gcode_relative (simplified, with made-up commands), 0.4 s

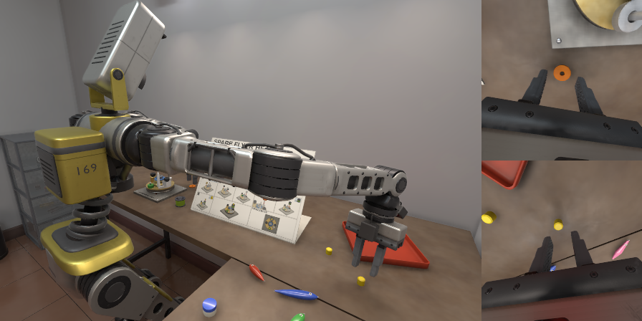R 291 -655 57, -18 3 -98, -20 -98 0, 31. L 434 133 37, 0 0 -100, 21 98 0, 47. Base. Camera -273 -723 453, 75 60 -28, 63 -78 1

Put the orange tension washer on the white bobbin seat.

T2 G91 G1 X0.3 Y0.9 Z-22.7
